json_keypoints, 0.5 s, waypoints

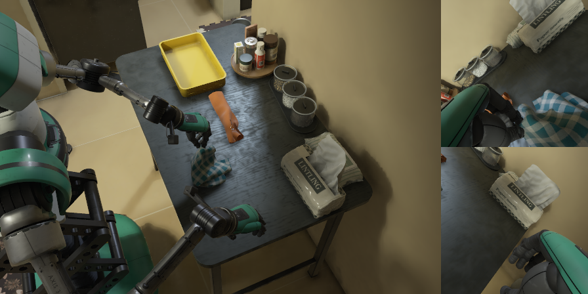R 491 -323 127, 1 -1 -100, 97 26 0, 35, tips 15 22 124, 21 71 126, 4 71 125, -12 71 121, -28 74 109. L 498 15 96, 5 0 -100, -100 4 -5, 0, tips 14 -40 125, 22 -53 126, 4 -52 126, -13 -47 121, -28 -49 109. Base. Camera 278 -775 1127, 21 58 -79, 93 -37 -2
{"right": {"points": [490.6, -321.4, 246.7, 465.1, -329.6, 126.6, 517.8, -315.6, 126.8], "thumb": [14.7, 21.7, 124.4], "index": [20.9, 71.3, 125.6], "middle": [3.9, 71.1, 125.2], "ring": [-12.5, 71.4, 121.5], "little": [-27.7, 73.9, 109.2]}, "left": {"points": [491.3, 14.4, 216.1, 487.7, 15.4, 95.7, 507.6, 14.5, 96.8], "thumb": [14.2, -40.2, 125.4], "index": [21.7, -53.0, 126.3], "middle": [4.4, -52.2, 126.4], "ring": [-13.0, -47.3, 121.2], "little": [-28.0, -49.3, 109.3]}, "base": [0.0, 0.0, 0.000]}

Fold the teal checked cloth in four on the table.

{"right": {"points": [490.5, -321.6, 246.7, 465.0, -329.7, 126.6, 517.6, -315.8, 126.8], "thumb": [14.8, 21.8, 124.4], "middle": [3.9, 71.7, 126.0], "little": [-27.1, 73.8, 108.9]}, "left": {"points": [480.4, -1.3, 302.4, 498.8, -1.0, 183.4, 518.2, -0.7, 188.1], "thumb": [16.4, -58.5, 119.0], "index": [20.3, -42.1, 122.6], "middle": [4.2, -46.8, 123.7], "ring": [-12.9, -47.5, 121.6], "little": [-27.9, -49.6, 109.3]}, "base": [0.0, -0.2, 0.000]}
